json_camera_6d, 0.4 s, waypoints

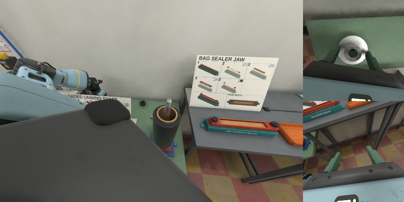R 555 416 179, 19 -16 97, 98 14 -17, 78. L -397 -9 846, 7 55 83, 93 27 -25, 78. Base. Head 46 45. Camera 661, 0 -71 -71
{"right": {"position": [0.555, 0.416, 0.179], "rotation": [0.106, -0.977, -0.183, 0.976, 0.138, -0.167], "gripper": 0.078}, "left": {"position": [-0.397, -0.009, 0.846], "rotation": [0.362, -0.789, 0.496, 0.930, 0.268, -0.253], "gripper": 0.078}, "base": [0.000, 0.000, 0.000], "head": [0.804, 0.784]}

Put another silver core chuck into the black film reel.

{"right": {"position": [0.555, 0.416, 0.179], "rotation": [0.106, -0.977, -0.184, 0.976, 0.138, -0.167], "gripper": 0.078}, "left": {"position": [-0.397, -0.009, 0.846], "rotation": [0.362, -0.790, 0.494, 0.930, 0.269, -0.251], "gripper": 0.038}, "base": [0.000, 0.001, -0.001], "head": [0.804, 0.784]}
